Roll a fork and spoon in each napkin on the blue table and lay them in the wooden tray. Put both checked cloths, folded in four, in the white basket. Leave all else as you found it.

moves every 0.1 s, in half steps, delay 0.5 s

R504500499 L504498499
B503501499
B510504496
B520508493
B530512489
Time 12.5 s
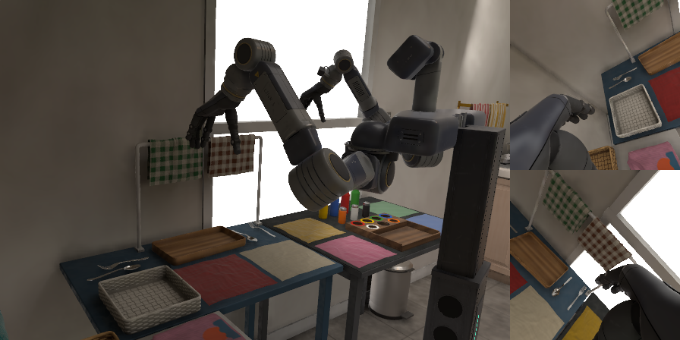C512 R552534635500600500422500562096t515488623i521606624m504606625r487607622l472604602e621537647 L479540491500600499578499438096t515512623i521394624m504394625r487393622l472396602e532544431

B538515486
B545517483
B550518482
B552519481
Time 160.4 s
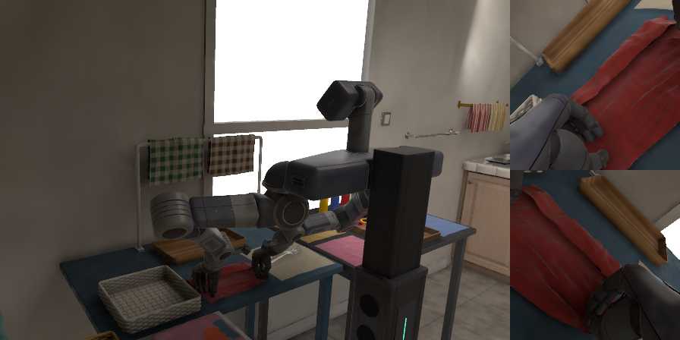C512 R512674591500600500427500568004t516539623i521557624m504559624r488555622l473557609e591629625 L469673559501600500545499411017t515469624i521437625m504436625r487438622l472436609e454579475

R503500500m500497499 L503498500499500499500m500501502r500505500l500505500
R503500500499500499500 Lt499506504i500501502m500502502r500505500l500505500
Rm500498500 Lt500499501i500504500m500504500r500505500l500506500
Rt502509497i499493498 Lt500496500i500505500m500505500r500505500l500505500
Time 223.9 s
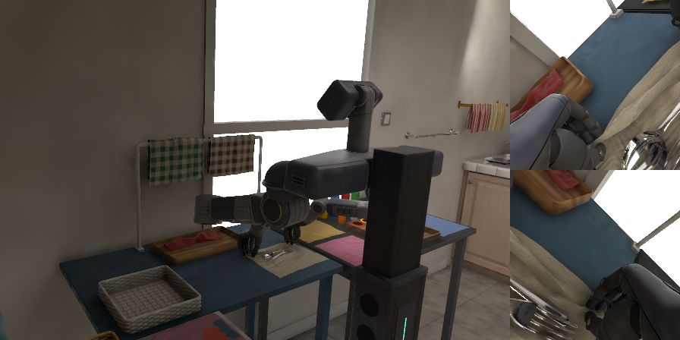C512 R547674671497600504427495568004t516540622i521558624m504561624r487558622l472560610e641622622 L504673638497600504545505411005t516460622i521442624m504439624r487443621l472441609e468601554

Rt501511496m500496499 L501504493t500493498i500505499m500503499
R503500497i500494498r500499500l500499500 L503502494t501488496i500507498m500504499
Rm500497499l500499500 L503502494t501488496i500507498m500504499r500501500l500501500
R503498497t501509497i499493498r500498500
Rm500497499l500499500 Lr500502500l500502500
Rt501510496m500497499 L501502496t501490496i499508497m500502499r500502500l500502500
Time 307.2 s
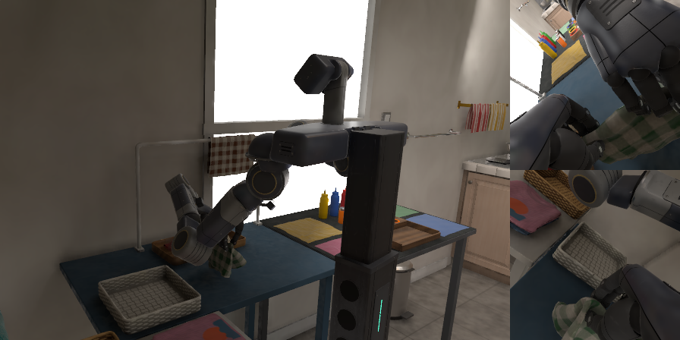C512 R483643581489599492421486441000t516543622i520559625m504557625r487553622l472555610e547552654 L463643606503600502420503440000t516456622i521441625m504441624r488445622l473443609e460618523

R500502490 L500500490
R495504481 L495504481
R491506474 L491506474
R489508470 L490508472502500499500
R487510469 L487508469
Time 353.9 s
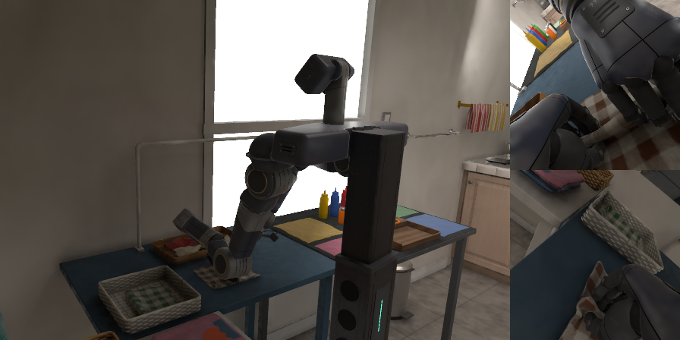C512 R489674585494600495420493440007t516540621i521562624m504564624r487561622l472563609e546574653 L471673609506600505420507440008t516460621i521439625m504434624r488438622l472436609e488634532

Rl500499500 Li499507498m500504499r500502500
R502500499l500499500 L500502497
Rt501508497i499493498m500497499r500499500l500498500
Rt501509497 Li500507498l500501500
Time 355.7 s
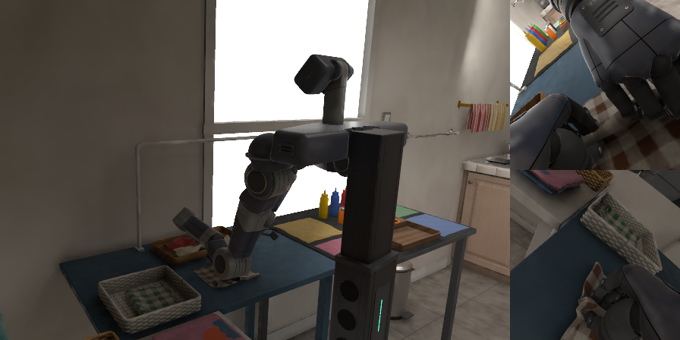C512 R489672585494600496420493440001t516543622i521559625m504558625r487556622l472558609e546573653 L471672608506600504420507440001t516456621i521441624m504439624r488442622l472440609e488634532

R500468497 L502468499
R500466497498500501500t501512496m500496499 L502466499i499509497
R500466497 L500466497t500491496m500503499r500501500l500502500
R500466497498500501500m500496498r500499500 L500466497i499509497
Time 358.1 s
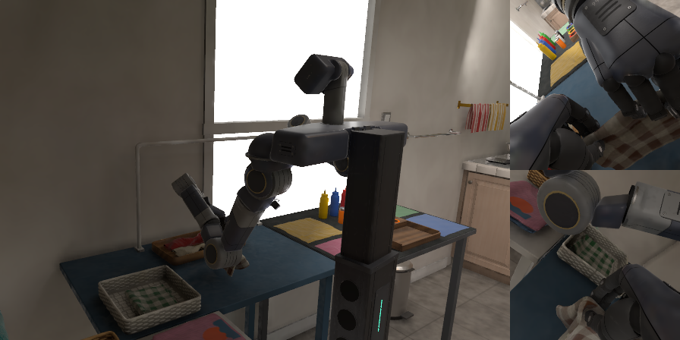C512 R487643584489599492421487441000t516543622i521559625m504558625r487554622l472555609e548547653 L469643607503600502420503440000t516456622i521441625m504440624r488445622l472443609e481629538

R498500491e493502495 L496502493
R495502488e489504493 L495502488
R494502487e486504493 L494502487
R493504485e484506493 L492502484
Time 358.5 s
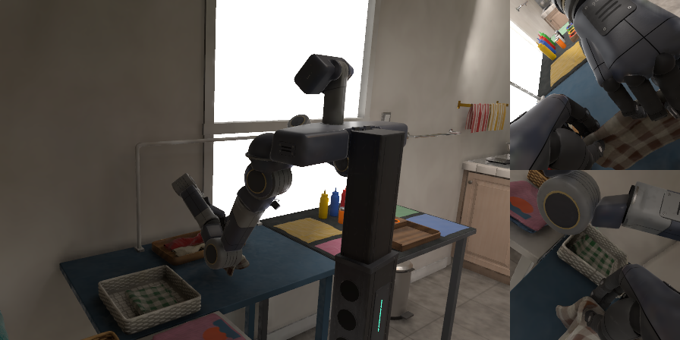C512 R487643584489599492421487441000t516543622i521559625m504558625r487554622l472555609e548547653 L469643607503600502420503440000t516456622i521441625m504440624r488445622l472443609e481629538

R492504481e482510491 L490504482
R491506479e482512491 L489504480
R488506479e480510488 L488504479502500499500
R487506477e479510487 L487506477
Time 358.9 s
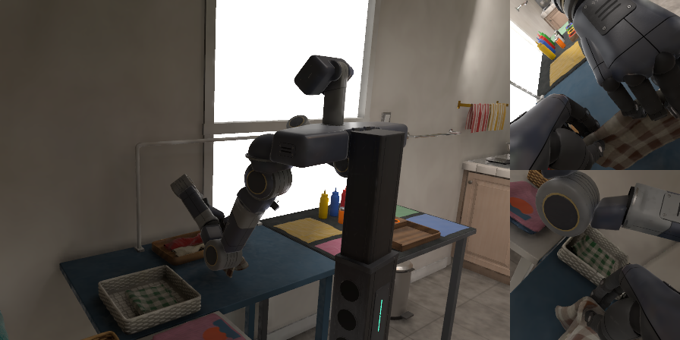C512 R486643582489599492421487441000t516543622i521559625m504558625r487554622l472555609e547547652 L468643605503600502420503440000t516456622i521441625m504440624r488445622l472443609e481630538

R487506475e477512485 L485508476
R486506473e476512483 L484506474
R483506473e475512482 L483506473
R481508471e475512482 L483508473502500499500
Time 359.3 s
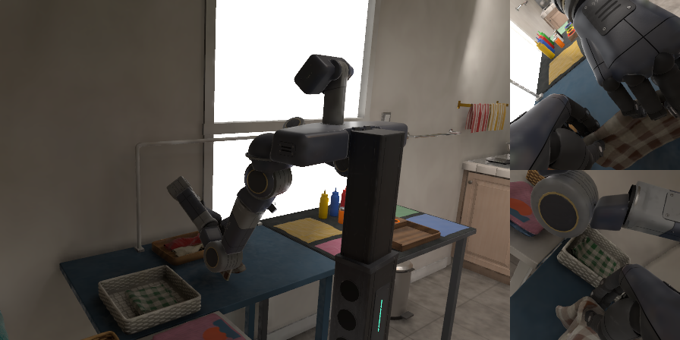C512 R484645578489599492421487441000t516543622i521559625m504558625r487554622l472555609e543549650 L465644601503600502420504440000t516456622i521441625m504440624r488445622l472443609e481630536

R481508471e474512478 L481508471
R480508470e474510475 L479508471502500499500e488502479
R479508471e473510473 L477508469e483498473
R477508469e473510473 L476508471e483496473
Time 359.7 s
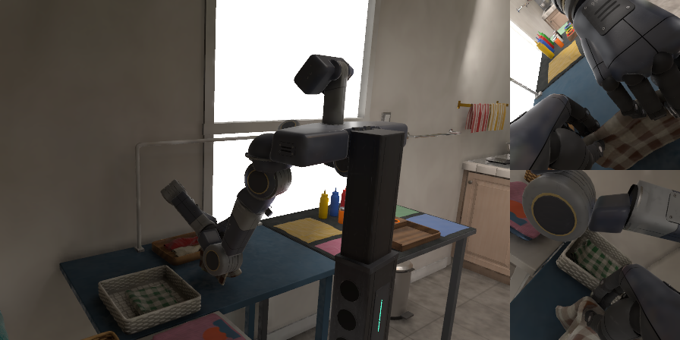C512 R479646572489599492421487441000t516543622i521559625m504558625r487554622l472555609e537552646 L461646595504600503420504440000t516456622i521441625m504440624r488445622l472443609e482631532

R477508469e473510470 L476510471502500499500e482494476
R475510469e475510469 L475510469e481494474
R475510469e473508468 L473510470502500499500e481494474
R475510469500500503500e474506465 L473508470502500499500e480492475
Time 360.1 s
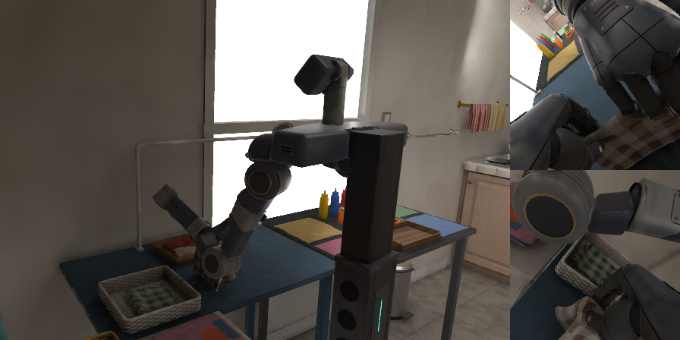C512 R474648566489599492421487441000t516543622i521559625m504558625r487553622l472555609e531554640 L456648589505600504420506440000t516456622i521441625m504440624r488445622l472443609e480632528

R475508469e475506463 L472508469502500499500e480490475
R472508469e477506462 L472510469502500496500e478490474
R472510469e477506459 L472510469e478488474
R471510472500500500500e477504457 L470510470502500499500e478486474
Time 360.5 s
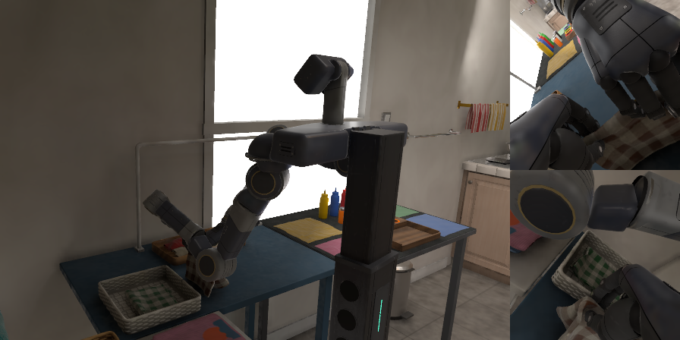C512 R468651559490599492421487441000t516543622i521559625m504558625r487553622l472555609e525556633 L450651582506600505420508440000t516456622i521441625m504440624r488445622l472443609e477631522

R471508472e479502455 L470510473502500499500e477484475
R470508473e479498450 L470508473503500497500e474482475
R470508473 L470506473503500497500e474480475
R470508473 L467506473503500497500e472476476
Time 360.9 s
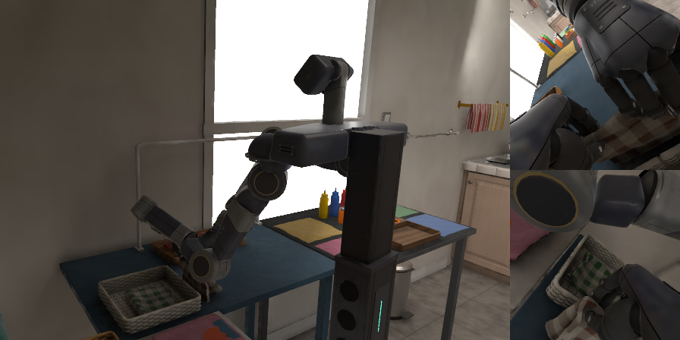C512 R462653552489599492421486441000t516543622i521559625m504558625r487553622l472555609e519557624 L443653576508599506420510440000t516456622i521441625m504440624r488445622l472443609e472629516

R471506474 L468506474e472476479
R475504479 L475506479502500499500e479482487
R480502482 L480504482502500499500
R484502484e496500464 L483502486502500499500
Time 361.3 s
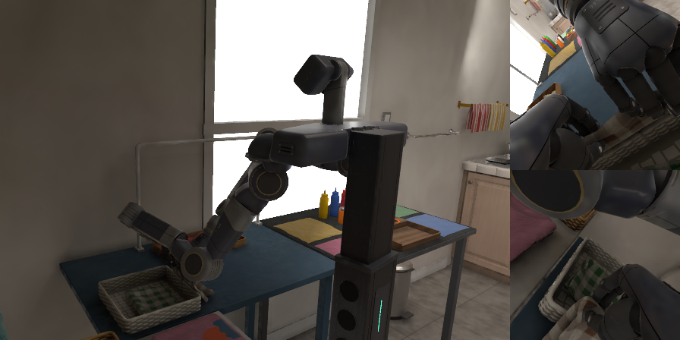C512 R455656546489599492421486440000t516543622i521559625m504558625r487553622l472555609e515557614 L436656570510599508421513440000t516456622i521441625m504440624r488445622l472443609e468625510

R483502483500500503500e497528497 L484502487e493492501
R486502486e501558536 L484502487500500500500e487488500
R488502489e502560537 L485504489
R488502489e503548516 L485504489502500499500
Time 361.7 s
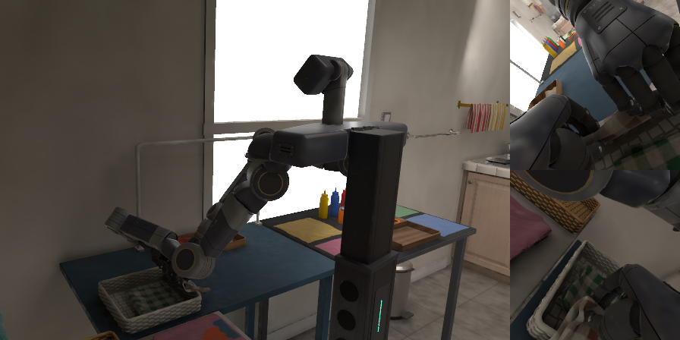C512 R448657541489599492421486441000t516543622i521559625m504558625r487553622l472555609e512555602 L430657565512599510421515441000t516456622i521441625m504440624r488445622l472443609e463621507

R483506483500500500500e503552503 L482506484
R478508479e502554493 L478508479
R478510479e503546485 L478512479498500501500
R479510481498500504500e502540480 L478512482
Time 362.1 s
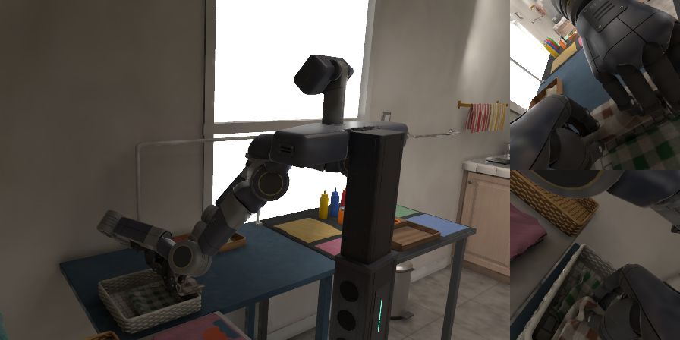C512 R445658538488599492421486441000t516543622i521559625m504558625r487553622l472555609e512561603 L426658562513599510421516441000t516456622i521441625m504440624r488445622l472443609e462620507

R482512484497500505500e503534479 L479512484498500501500
R483510486e503538479 L482512484498500504500
R484508484498500504500e503538479 L486512486
R486510486e505534475 L486510486
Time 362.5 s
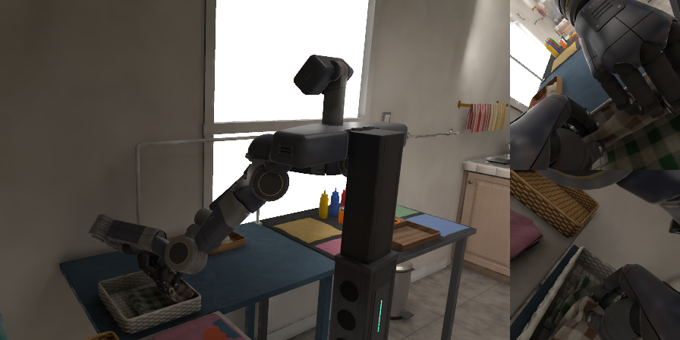C512 R439660534489599492421486441000t516543622i521559625m504558625r487553622l472555609e512574604 L421660558514599511421517441000t516456622i521441625m504440624r488445622l472443609e458617506

R486506486e507528474 L485506489497500503500
R488506489498500501500e505526475 L488508489
R492506491 L490508490498500504500
R492504491500500503500 L492504494
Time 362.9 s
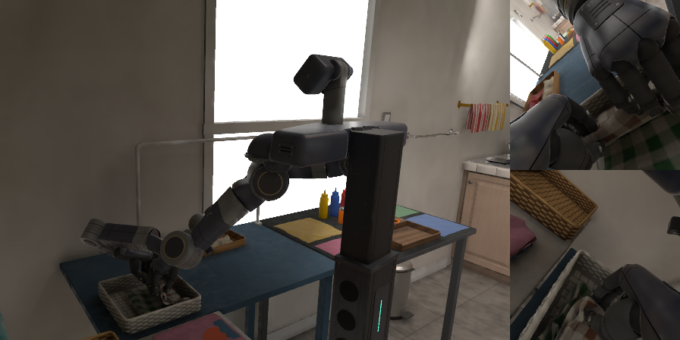C512 R434663531486599490421483441000t516544622i521559625m504558625r487553622l472555609e513582599 L416664554512599510421515441000t516456622i521441625m504440624r488445622l472443609e456614507

R495504491500500503500 L495504494
R498502494 L498502494498500501500
L500500497
hold
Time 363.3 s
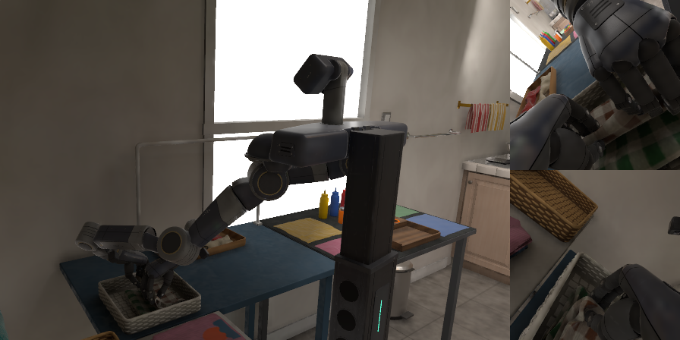C512 R431664529486598489421482441000t516544622i521559625m504558625r487553622l472555609e514586595 L413665552511599508421514441000t516456622i521441625m504440624r488445622l472443609e454612507

hold
hold
L503498500
hold
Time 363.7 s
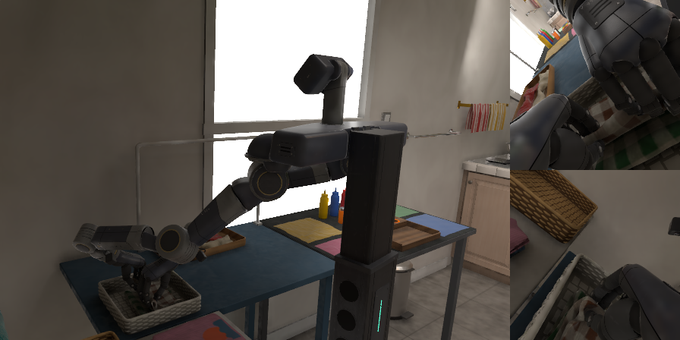C512 R429665527485598489422481441000t516544622i521559625m504558625r487553622l472555609e515589591 L411667550510599507421512440000t516456622i521441625m504440624r488445622l472443609e453611508

R507496499
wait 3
Rt501511496i499490497m500496498r500500499 Lt500492497i500508497m500502499
R502496499t500502499i499495498m500499499r500504500l500504500 L502498499500500503500t500494498i500507498
R500496497498500501500t499491502i500501500m500504500r500508500l500507500 L499498498t500498500i500505499m500501500r500498500l500498500
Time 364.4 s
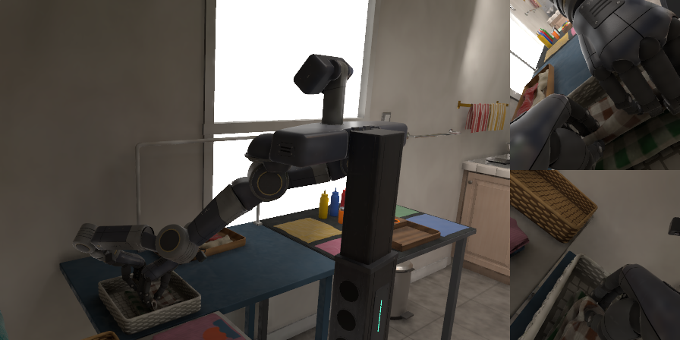C512 R430665527485598489422481441000t516543622i521559625m504558625r487554622l472555609e515589592 L411667550510599507421512440000t516456622i521441625m504440624r488445622l472443609e453610508

R499496496t499489502i500502500l500507500 L497496497497500503500t499507502i500499500m500498501r500494500l500494500
R499494496500500503500t500482501i500510500m500510500r501509500l500510500 L499496496497500503500t499516502i500492500m500493500r500488500l500491500
R499494496500500503500t500492500i500504500m500503500r500503500l501504500 L498496494498500504500t499512502i500496500m500497500r500494500l500494500
R496494495498500504500t500492500i500506500m500506500r500507500l501507500 L496496493497500505500t499513501i500492500m500494500r500492500l500492500
R495494494t500497500 L495496494497500505500t500505500i500497500m500497500r500497500l500496500
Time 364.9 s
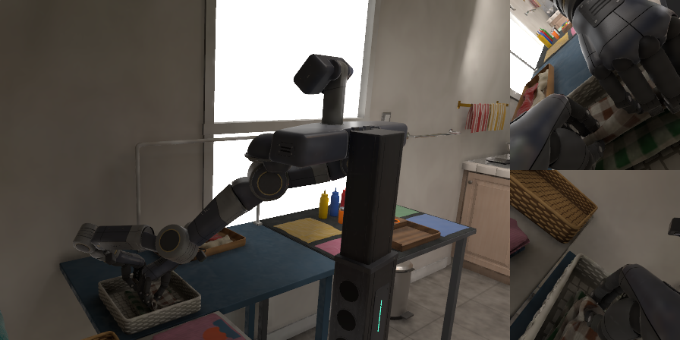C512 R429665527485598489422481441001t516543623i521559625m504558625r487556622l472557609e515589591 L411667550509599507420511440001t516456622i521441625m504440625r488445622l472443609e453610508

R495492494497500503500t500497500i500504500m500504500r500505500l500505500 L494496492497500505500t500505500i500495500m500495500r500495500l500495500
R494490492497500503500t500497500i500503500m500503500r500503500l500504500 L492496491495500507500t500503500l500497500
R494492492498500504500 L494496492495500507500t500503500i500497500r500497500l500497500
R495492491498500504500t500498500i500502500m500502500r500502500l500502500 L494496492495500504500t500503500i500498500m500498500r500497500l500497500
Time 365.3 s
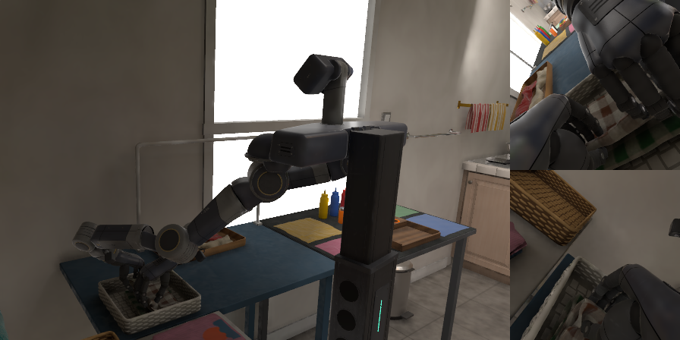C512 R428665526484598488422480441022t515528624i521565625m504566625r488564622l472566609e515590590 L410666550507600506420509440017t515468624i521436625m504436625r488436622l472435609e453610507

R498494494498500504500 L495496494497500503500r500498500
R500496497 L499496498498500504500
R503496500 L502498499
hold
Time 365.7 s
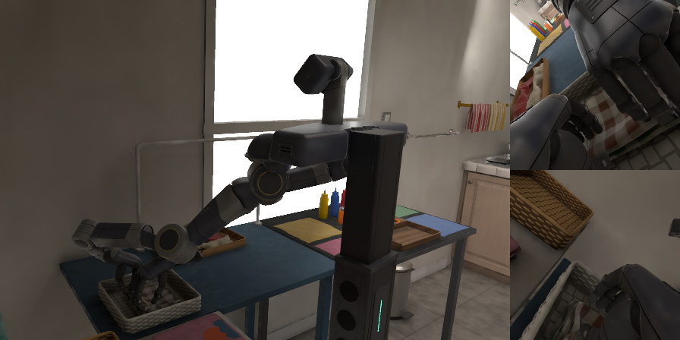C512 R425663524481597486422477441030t515525624i521569625m504570625r487570622l473572609e516592586 L407666548502600502420503440029t515475624i521431625m504431625r488431622l472429609e452610506

hold
hold
hold
hold
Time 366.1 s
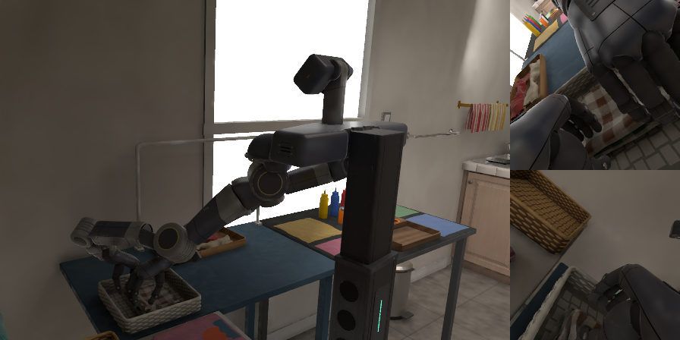C512 R424663523479597485423475442033t515523624i521571625m504571625r487571622l473573609e516592585 L405666547500600500420500440033t515477624i521430625m504429625r487428622l472427609e452609506

L506496501
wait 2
L504498502
hold
R506494501
R506484501 L503490500
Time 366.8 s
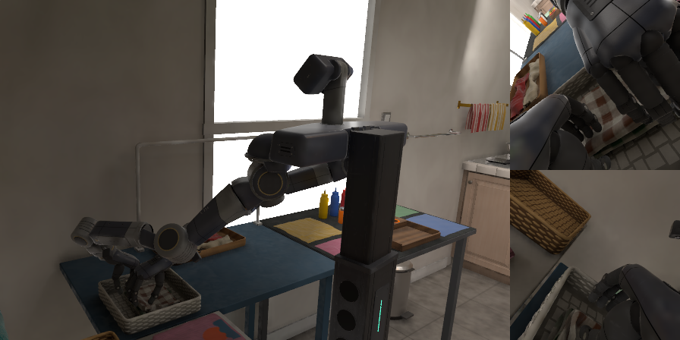C512 R424663523479597485423475442033t515523624i521571625m504571625r487571622l473573609e516592585 L406666546500600500420500440033t515477624i521430625m504429625r487428622l472427609e452609506

R507472502498502501500 L504480499
R511462504 L504474499500498500500
R514458507500502500500 L506472501
R518458509500504500500 L504468502500498500500
R522456511500506500500e484430528 L505464503500498500500
R527458517500506500500e487414521 L508464504500496500500
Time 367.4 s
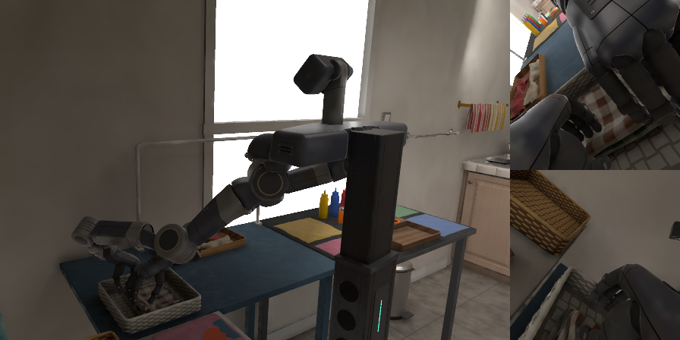C512 R424661523479597485423474442033t515523624i521571625m504571625r487571622l473573609e515590587 L406664547500600500420500440033t515477624i521430625m504429625r487428622l472427609e452609505

R533462522500508497500t500496500i500503500m500503500r500503500l500503500e494416521 L508466504500496500500t500503500i500497500m500497500r500497500l500497500
R537466526500510497500e499434527 L511470504500494500500
R541470528500512497500l500503500e504454536 L512472505500494500500
R546470534502514496500t500496500i500504500m500504500r500504500l500504500e510470554 L518472509500490500500t500504500i500496500m500496500r500496500l500496500
